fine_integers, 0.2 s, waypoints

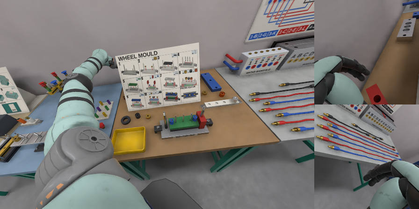R 439 -332 1052, 0 1 -100, 100 0 0, 65, tips 12 1 104, 20 78 105, 5 78 105. L 492 650 937, 3 -43 -90, -100 -7 0, 68, tips 12 1 105, 20 -80 105, 5 -80 106. Base. Head 41 39. Camera 157 58 1308, 45 52 -73, 65 -75 -13
43903,-33206,105199,-22188,-22142,-103,6490,1245,55,10415,1972,7794,10540,526,7817,10512,49176,64969,93732,20454,-19112,4708,6833,1250,114,10469,2041,-7983,10519,529,-7976,10564,0,0,0,7235,6760

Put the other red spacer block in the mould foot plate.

43897,-33233,105160,-22186,-22135,-101,6481,1239,-30,10440,1973,7862,10538,524,7863,10515,49157,64945,93374,20487,-19052,4699,6842,1255,105,10471,2038,-8001,10516,525,-7993,10564,-11,13,-6,7220,6760
